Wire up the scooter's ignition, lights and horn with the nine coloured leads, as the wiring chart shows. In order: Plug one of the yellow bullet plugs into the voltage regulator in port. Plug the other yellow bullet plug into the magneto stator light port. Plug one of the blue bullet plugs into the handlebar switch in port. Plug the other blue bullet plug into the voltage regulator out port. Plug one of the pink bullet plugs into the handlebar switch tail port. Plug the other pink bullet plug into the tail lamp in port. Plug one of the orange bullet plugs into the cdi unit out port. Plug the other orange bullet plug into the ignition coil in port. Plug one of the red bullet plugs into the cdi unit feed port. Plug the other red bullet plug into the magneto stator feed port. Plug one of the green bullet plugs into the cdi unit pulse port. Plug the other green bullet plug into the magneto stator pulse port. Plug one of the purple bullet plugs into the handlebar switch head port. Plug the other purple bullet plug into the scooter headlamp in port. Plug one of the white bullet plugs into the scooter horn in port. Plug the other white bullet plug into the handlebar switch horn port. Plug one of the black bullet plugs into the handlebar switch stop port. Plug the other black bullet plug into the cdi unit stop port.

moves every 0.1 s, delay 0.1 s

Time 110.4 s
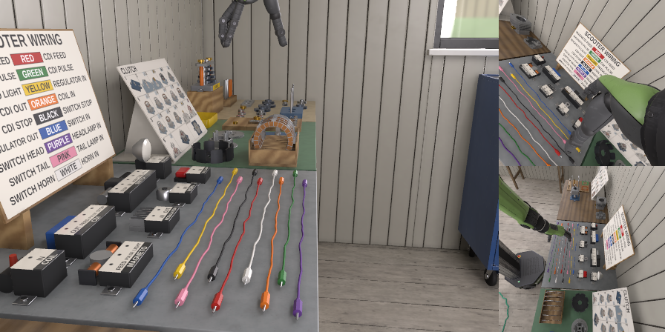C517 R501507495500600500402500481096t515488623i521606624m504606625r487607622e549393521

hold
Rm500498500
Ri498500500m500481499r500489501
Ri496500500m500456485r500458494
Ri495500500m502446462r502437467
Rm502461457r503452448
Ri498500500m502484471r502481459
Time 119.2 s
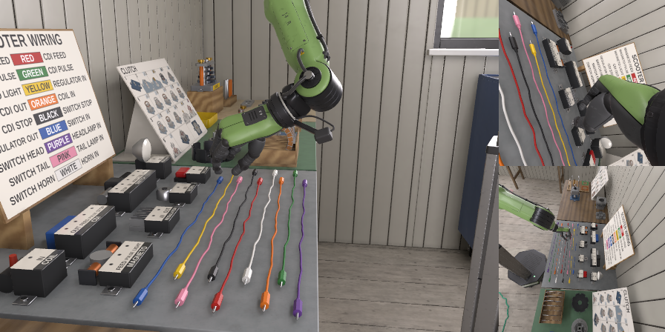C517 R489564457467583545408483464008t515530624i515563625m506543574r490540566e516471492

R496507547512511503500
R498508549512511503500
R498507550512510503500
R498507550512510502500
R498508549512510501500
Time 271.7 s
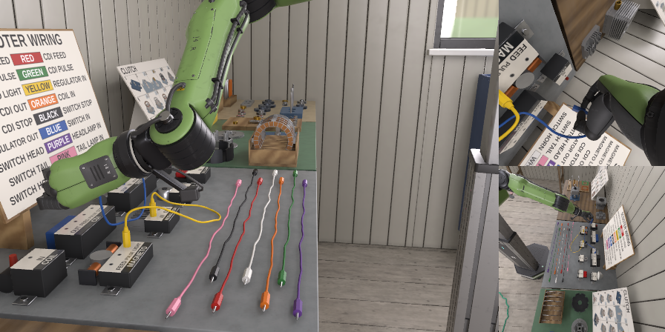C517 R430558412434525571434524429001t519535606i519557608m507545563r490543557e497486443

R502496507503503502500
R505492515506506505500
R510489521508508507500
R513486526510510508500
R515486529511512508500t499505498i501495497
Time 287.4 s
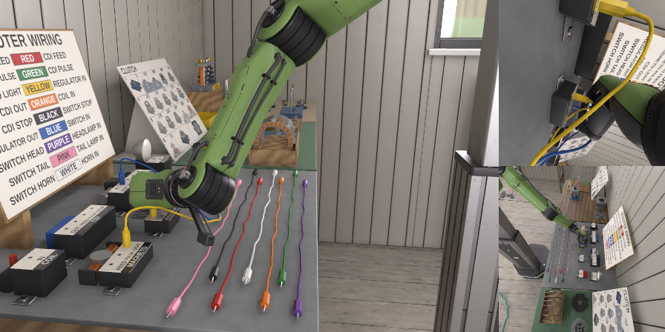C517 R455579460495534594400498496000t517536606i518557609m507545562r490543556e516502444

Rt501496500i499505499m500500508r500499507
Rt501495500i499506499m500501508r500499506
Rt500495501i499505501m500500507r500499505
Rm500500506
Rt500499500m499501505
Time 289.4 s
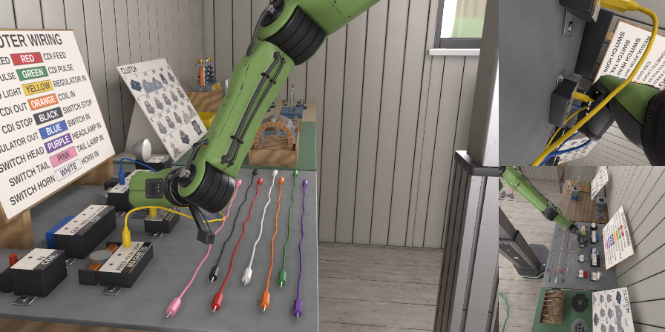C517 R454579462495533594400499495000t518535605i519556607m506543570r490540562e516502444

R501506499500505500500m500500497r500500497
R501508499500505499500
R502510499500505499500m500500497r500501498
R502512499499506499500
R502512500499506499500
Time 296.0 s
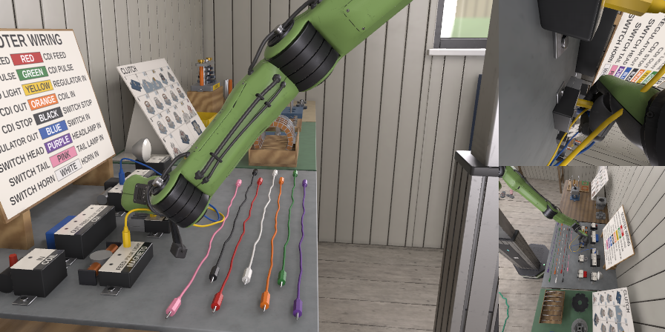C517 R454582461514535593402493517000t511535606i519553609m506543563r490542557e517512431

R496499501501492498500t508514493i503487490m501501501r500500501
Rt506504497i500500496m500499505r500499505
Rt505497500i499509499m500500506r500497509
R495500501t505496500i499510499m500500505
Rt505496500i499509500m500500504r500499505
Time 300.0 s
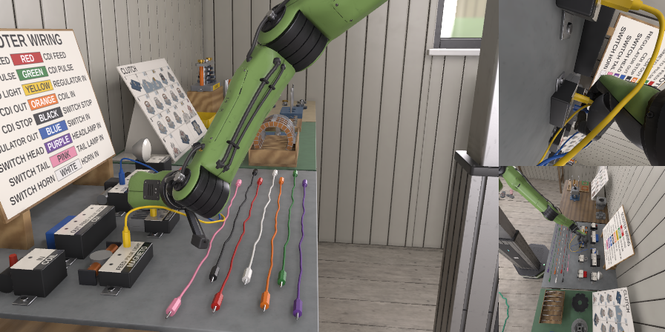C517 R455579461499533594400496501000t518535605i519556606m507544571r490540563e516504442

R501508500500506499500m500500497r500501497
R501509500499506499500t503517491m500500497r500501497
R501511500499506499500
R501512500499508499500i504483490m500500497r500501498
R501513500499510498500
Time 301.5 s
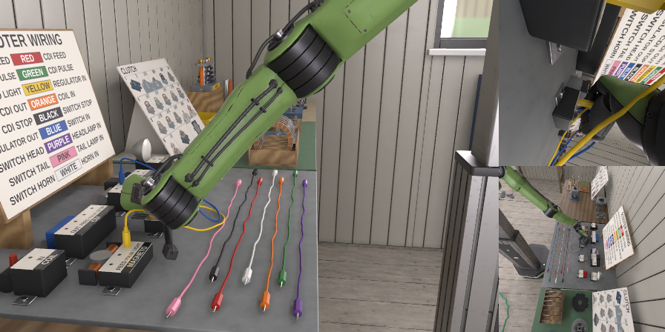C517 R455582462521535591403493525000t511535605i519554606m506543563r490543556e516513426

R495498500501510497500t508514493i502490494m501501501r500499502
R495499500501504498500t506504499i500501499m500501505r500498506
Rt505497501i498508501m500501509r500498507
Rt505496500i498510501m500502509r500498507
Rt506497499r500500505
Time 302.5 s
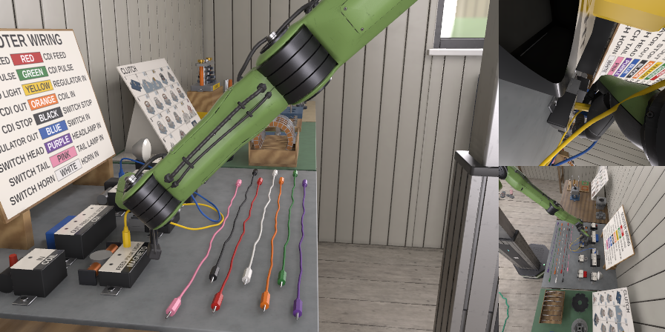C517 R454581461531535588407494535008t519529606i518564608m506541573r490540566e515514417

Rt501502499
Rt500502499m500505504
Rm500505504
R497499499t500502499m500505503
R496496495501502499500t500503499
R495493494501503499500t499502500m501505503
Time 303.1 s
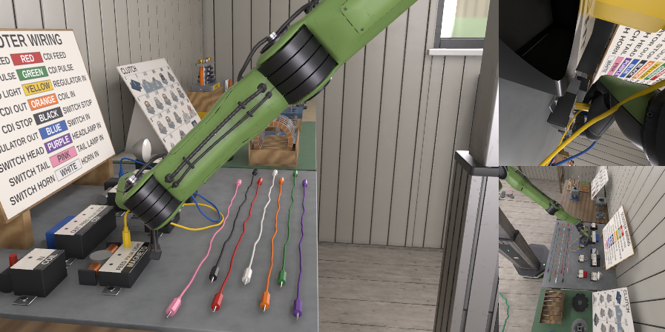C517 R454581461531534589407494535008t519530606i518564608m506543575r490540566e515514418

R495490494502503499500t499502500m501505501
R495491496t499502500m500504500
Rt499501500m500501499
Rm500497498
hold
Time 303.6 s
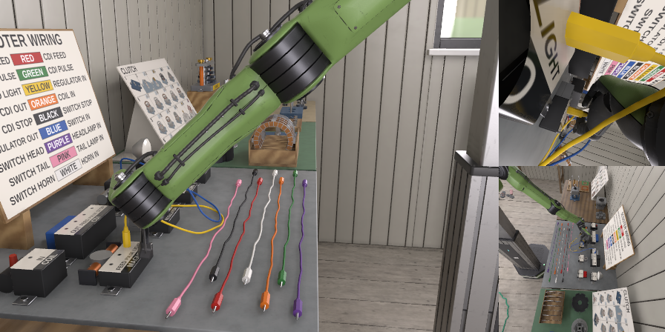C517 R452578459534533588407494537009t518531607i518564608m507547577r490540566e513513416

Rm499497498
hold
Rt500500499
R501498500501500500500
R501496500502498501500
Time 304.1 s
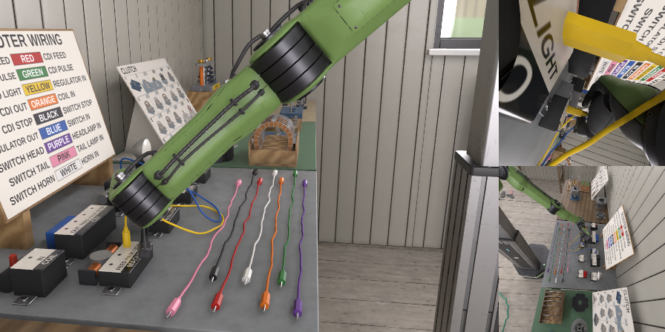C517 R453578459534532588408494538007t517531606i518563608m506543574r490540566e513513416

R500494500503495501500
R501491500504493502500
R501488500505491502500t500499500
R502485500505488502500t500499501
R504482500505487502500
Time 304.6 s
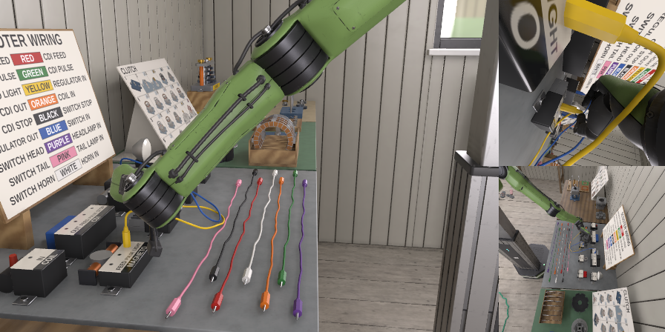C517 R452574458524527593405490528007t517531606i518563608m506543574r490540566e514511426

R506480500506486501500
R508476500507486500500
R511471500508487501500
R514468500509488502500
R515468502510490502500
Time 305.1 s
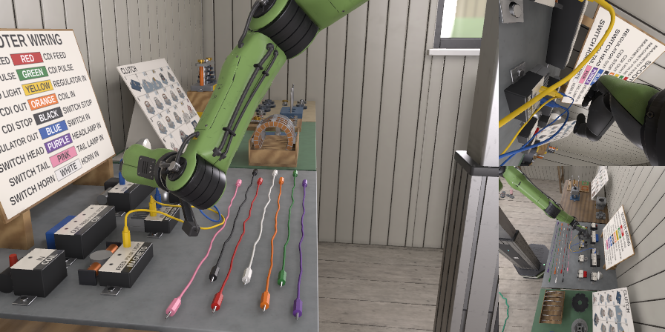C517 R455562459498516599401485501008t517530607i518563608m506543574r490540566e512497443

R515471503509492502500
R514476502508494501500
R510483501506496501500
hold
hold
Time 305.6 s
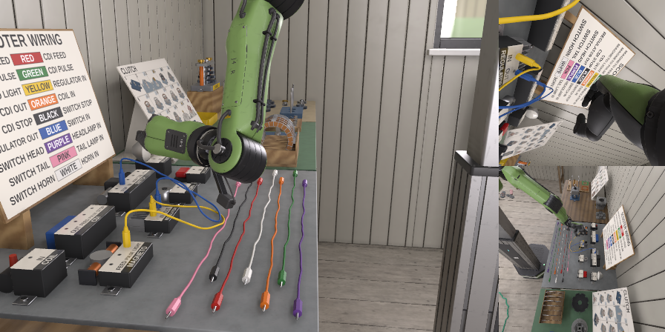C517 R461547460483502599403484484008t517530607i518563608m506543574r490540566e508484447

hold
R499501488497497500500
R498501473493494500500
R498502461490492499500
R498502454488491499500
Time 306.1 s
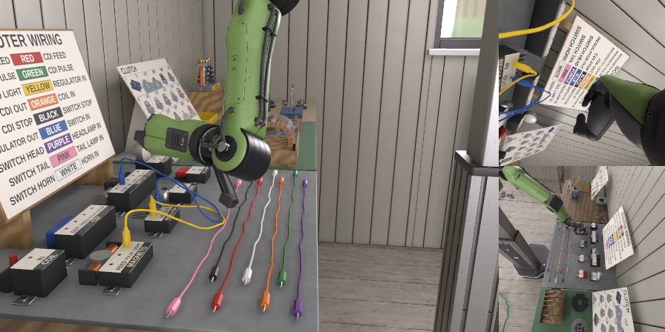C517 R461548454479506598404483480008t517530607i518563608m506543574r490540566e507483446

R499501451486490500500
R499501450485490500500
R500501450485491500500
R500500450484492500500
R500500450483493500500
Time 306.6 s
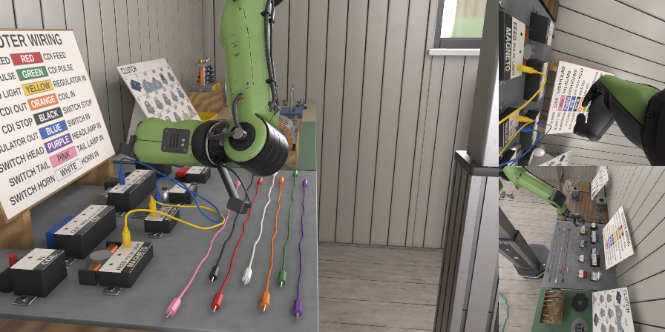C517 R460549428463529588408477468008t517530607i518563608m506543574r490540566e502481438

R501499452483493499500
R501499455484494499500
R501499458484494498500
R501499462485495498500
R501499467487496498500
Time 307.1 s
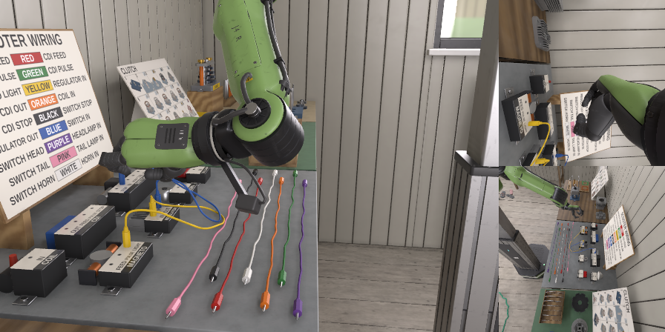C517 R460550402454554570411468466008t517530607i518563608m506543574r490540566e499481432

R501499474489497499500
R501499480491497499500
R501499488
hold
hold
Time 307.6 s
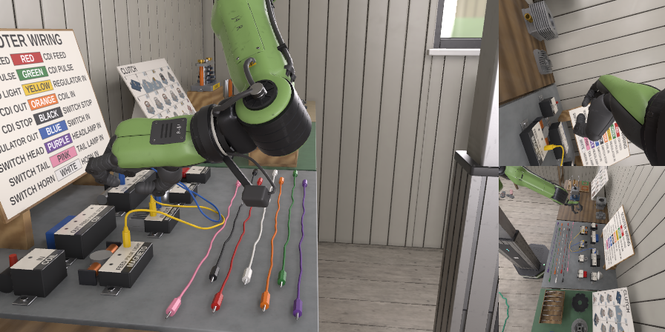C517 R460550389452567557412465467008t517530607i518563608m506543574r490540566e499482429

hold
Rt500499501i499501502
Rt501493509i498509511
Rt501480516i497525517
Rt499468515i497533512
Rt499469507i500526504
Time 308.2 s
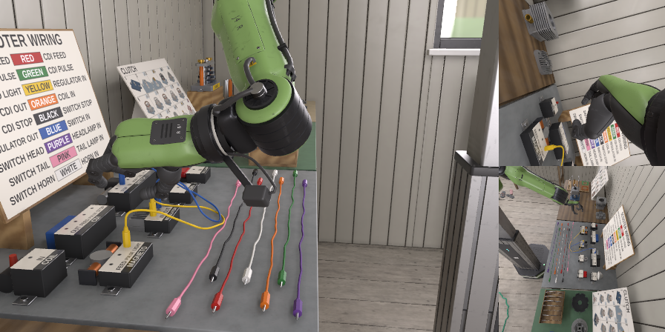C517 R460550389452567557412465467032t518516620i515583624m506543574r490540566e499482429

Rt498480501
Rt498490499i501507499
hold
hold
hold
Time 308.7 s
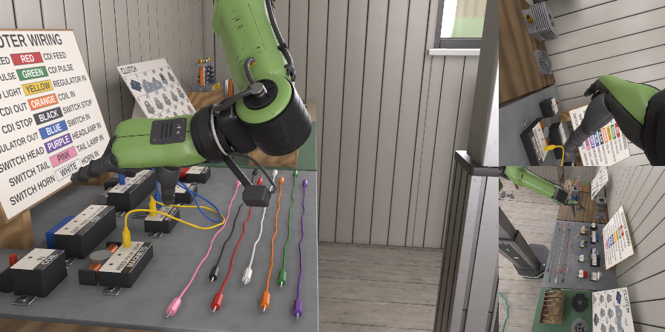C517 R460550389452567557412465467071t515489623i515605624m506543574r490540566e499482429

Rt500499500
B498500497
B493500487
B485500474
B478501460
R501499505 B471501448
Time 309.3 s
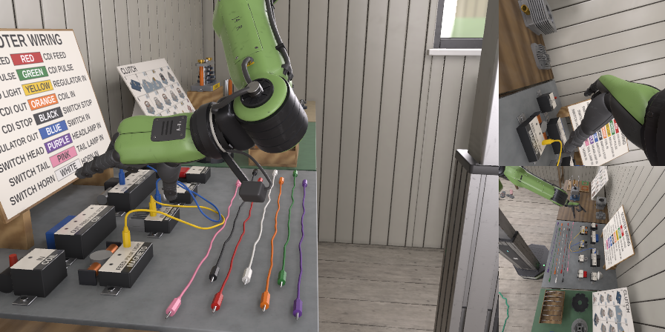C517 R460550396454567559411465470072t515488623i515606624m506543574r490540566e500482437

R501500504 B465502438
B460502431
R501499501 B458503426
R501499501 B457503424
B457503424
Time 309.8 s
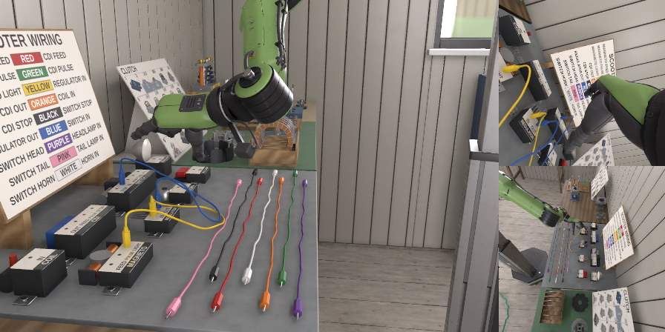C517 R465550454469567567407465492072t515488623i515606624m506543574r490540566e513482482

R501499500 B458503428
B461503433
B466502441
B472502452
B479501463
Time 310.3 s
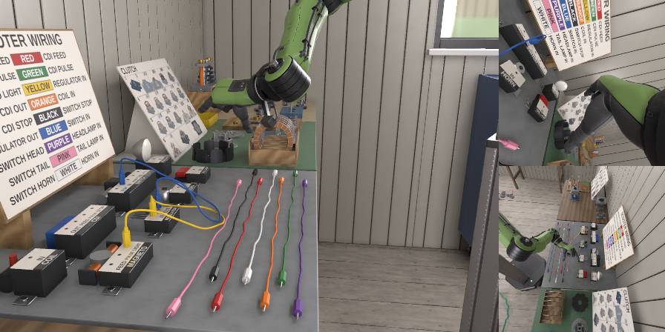C517 R486550514487567573408464516072t515488623i515606624m506543574r490540566e540482529

R499500497 B486501477
B494501490
R498499497
hold
hold
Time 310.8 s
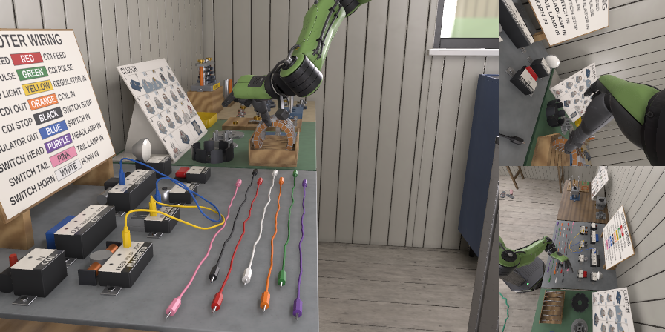C517 R496550530493567574409464523072t515488623i515606624m506543574r490540566e550482541

hold
hold
hold
hold
R495501492496499502500t500505501i500497501
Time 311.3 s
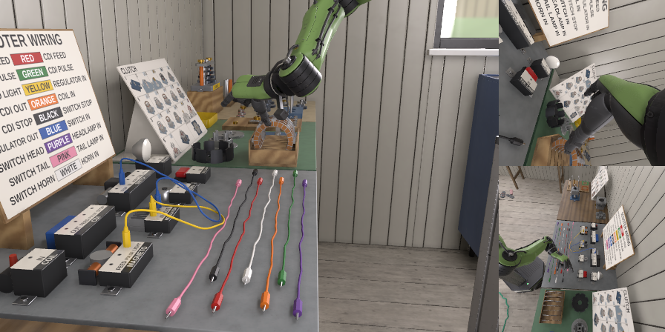C517 R495550530493567574409464523072t515488623i515606624m506543574r490540566e550482541

R491503486491499504500t500513502i500489502
R488503480487499506500t500515501i500485501
R485503476485499507500i500487500
R483503473484499507500i500489500
R483503472483499507500i500487500
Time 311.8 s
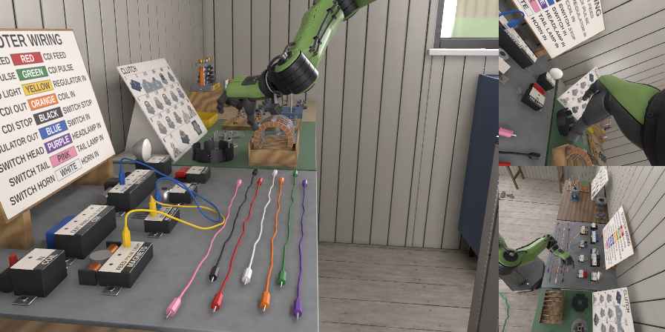C517 R490552521486577562412462528049t515503626i515590625m506543574r490540566e550484540

R484503472483499507500t500502498i500488500
R484502473483500507500t500510500i500488500
R484503473483500507500t500512500i500488500
R484503473483499506500t500511500i500488500
R484503473483499506500t500510500i500495500
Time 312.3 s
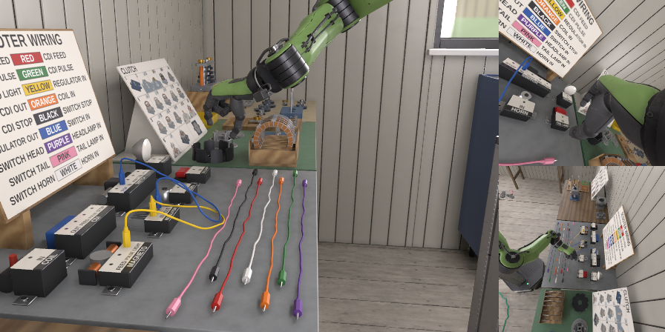C517 R481554505476591535416462540029t516513625i515571626m506543574r490540566e550491537

R484503473482500506500t500510500i500496500
R485503473482500505500t500511500
R485504473482500505500t500503499i500494499r500500499
R485504473482501504500t501513496i502484495m500500498r500500498
R486505473482501504500t500502499i500498499m500501500r501500500
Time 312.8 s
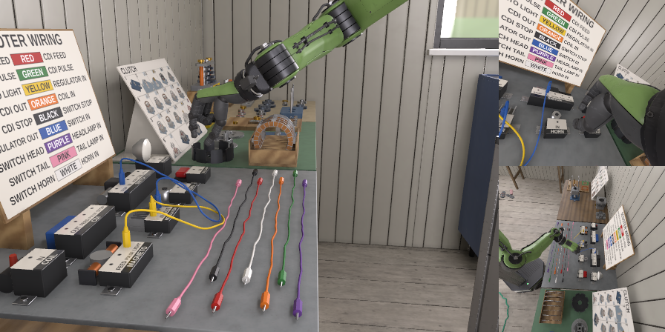C517 R472556490467594504420469551010t516527624i516563625m506543574r490540566e551499533

R486505473482500504500t500511498i501493498m500500499r500500499
R486506474482501503500t501517495i502487495m501500497r500500497
R485507474482501503500t499497502i499508502m500500501r500500501
R486509474483501503500r500500502
R487512476484501502500
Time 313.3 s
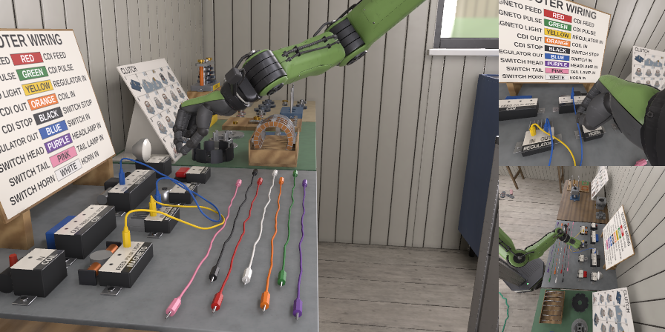C517 R464559474461589474422484561000t516539622i517552623m506543572r490540564e553509525

R489516479486500500500
R492521486492499499500
R495524493496499498500
R497521497498499498500
R497516497
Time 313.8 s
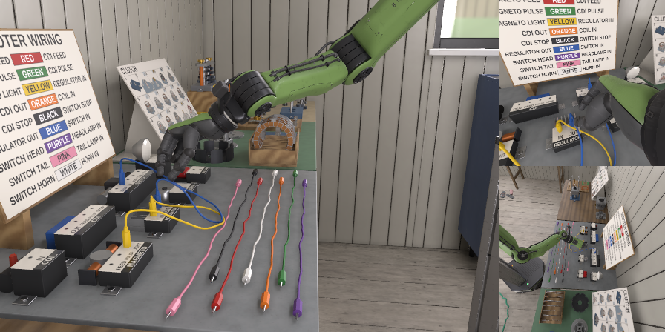C517 R459569464462582457422497563008t515530625i516563625m506544574r490540566e554518514

R498508498500499499500
hold
hold
hold
hold
hold
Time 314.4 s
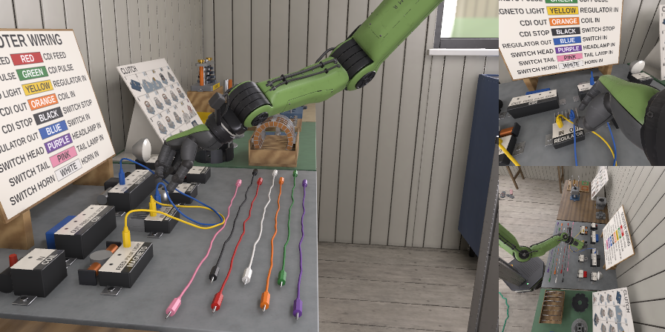C517 R458573463464582456421498562008t515530625i516563625m506544574r490540566e555520511

hold
R497505496
R494509492500499499500t500500499
R493511491499499499500
R493510493
R496506496500500499500
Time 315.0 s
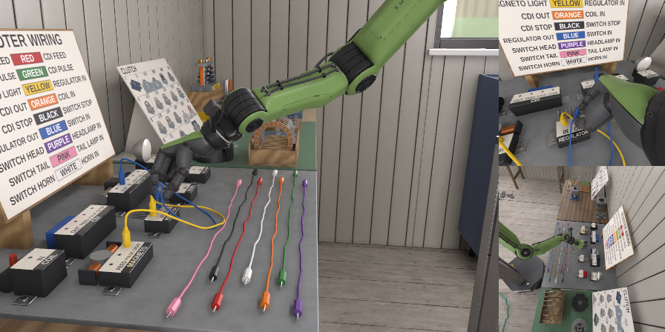C517 R456577460465582455421500561007t515531624i516563625m506544574r490540566e554522507

hold
Rt501500501
Rt501502501i500497500
Rt500504500i500496500
Rt500505500i500496500
Rt500505500i500495500
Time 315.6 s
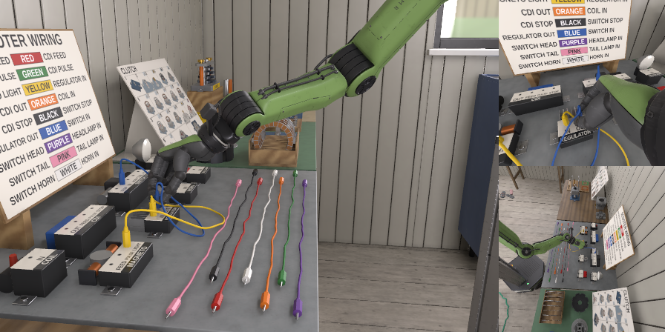C517 R455578459466583455421500561005t515532624i516560625m506544574r490540566e553523504

Rt500499500i500495500
Rt501507498i501493498
Rt502522492i504480491m500500497r500500498
Rt504534485i506470484r500500497
Rt505536483i506467482m500500497r500500497
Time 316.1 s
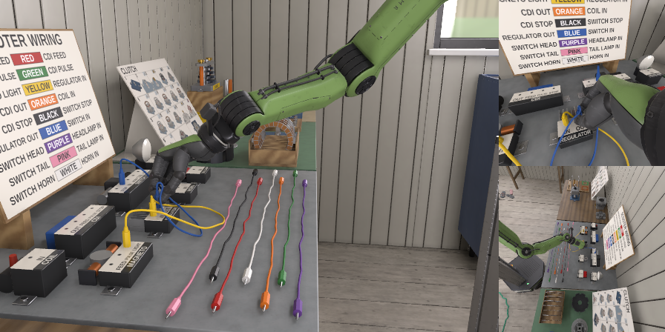C517 R455578459466583455421500561001t515534624i517556625m506544573r490540565e553523504

R501502500t505535483m500500497r500500497
R501505501500499500500m500500497r500500497
R502507501500498500500i507467481m500500497r500500497
R502509502m500500497r500500497
R502511502500499499500
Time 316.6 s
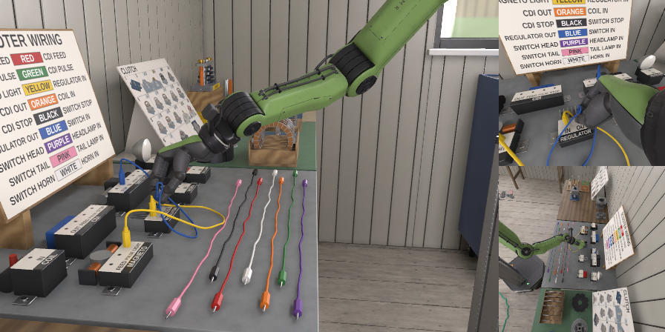C517 R456578459466582454420500560000t515536624i516556625m506544568r490540560e554523505

R502513501m500500497r500501498
R502514501501499498500
R501513501m500500497r500501498
hold
hold
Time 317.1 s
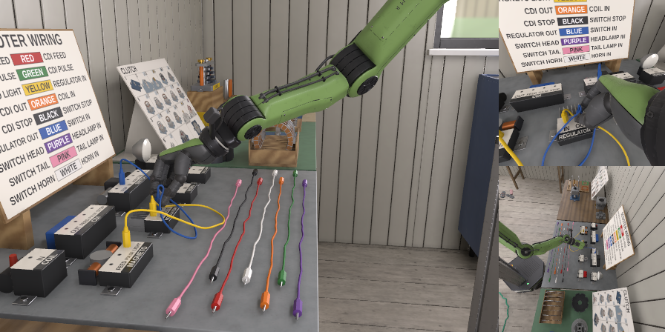C517 R456580459466582453419499558000t516536624i516556625m506544564r490541557e554523504

R500504501501502498500m500501499r500502499
R498498500500503498500
R498497500500503499500
R499497500t505534484i507467482
Rt504526489i505476488m500500502r500499503
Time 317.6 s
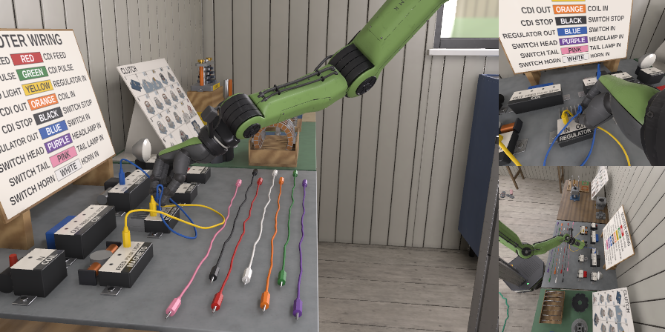C517 R455579459466582455420500560000t514536624i516556625m506545563r490543555e554523504

Rt502509497i501493497m500499505r500497506
Rt501496500i499505500m500497508r500499507
Rt501495500i499507500m500499508r500498507
Rt501495500i499507500r500499505
Rt501497500i499504500m500500502
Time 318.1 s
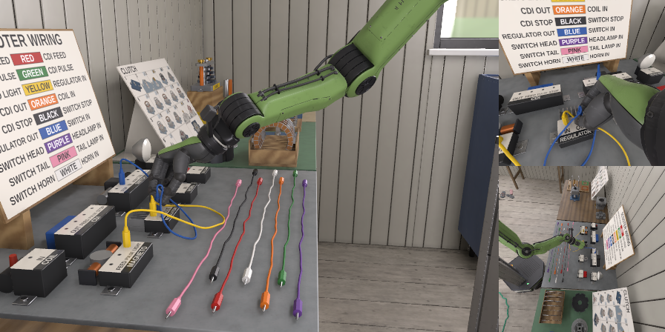C517 R455579459466582455420500561004t514532624i516560625m506543571r490541563e553523504

Rt501499500i500501500m500500502
R501499500
R504494504
R507486508501501501500
R508475511501502503500t500501500
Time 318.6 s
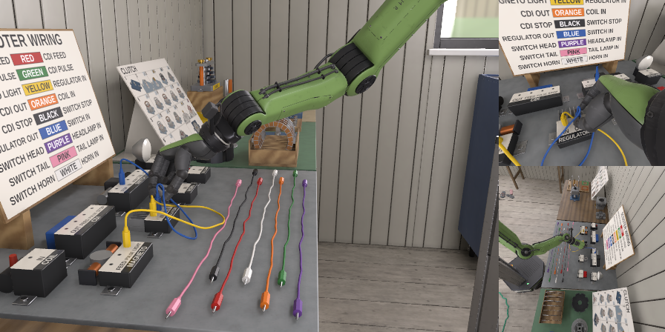C517 R456577461465582455421499561009t515529624i515564625m506543574r490540566e554522506

R510466512502502503500
R513464515507502503500
R515468519512501501500
R517476522516501499500
R518483525518500498500
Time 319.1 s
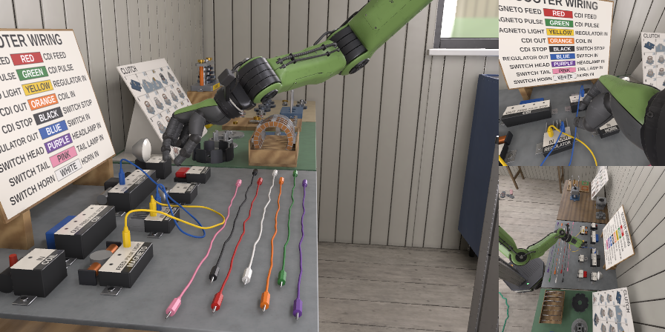C517 R462560470460586467423488563008t515530624i515564625m506543574r490540566e553513521

R518488526519500497500
R519490527519501496500
R519491527519501496500
R519492526519501496500
R519492526519501495500
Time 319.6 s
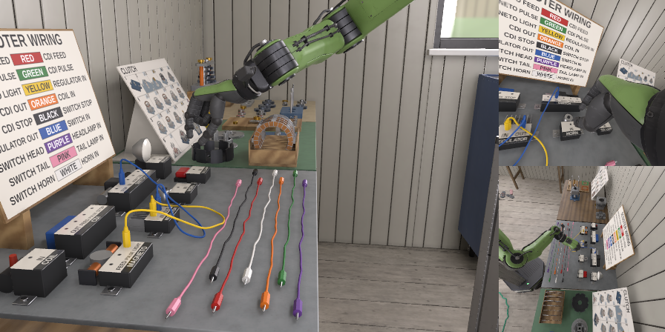C517 R472554485465594499422471556008t515530624i515564625m506543574r490540566e552502531

R519492526519501495500
R519493527518501495500
R520493527518502495500
R520493526518502494500
R519493524517502494500
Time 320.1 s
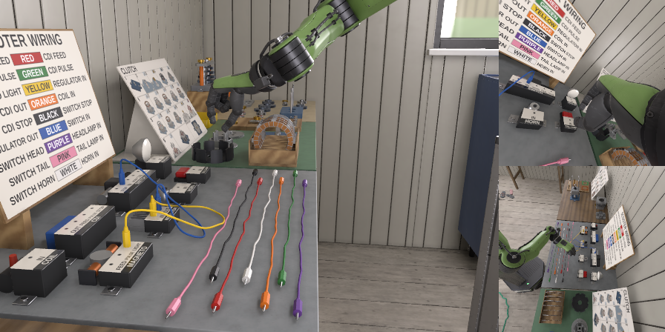C517 R483550501473591531421461546008t515530624i515564625m506543574r490540566e550492536

R517493522516502495500
R515494519514502495500
R513495516511502496500
R510496513509501497500
R506497507
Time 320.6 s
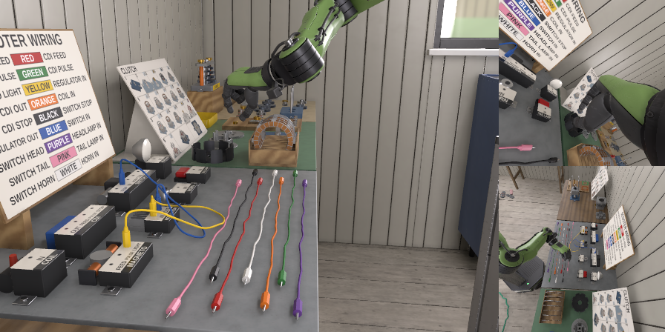C517 R492546512481582554418457538008t515530624i515564625m506543574r490540566e550487538

R502499502502500499500
hold
hold
B500500501
B501500510
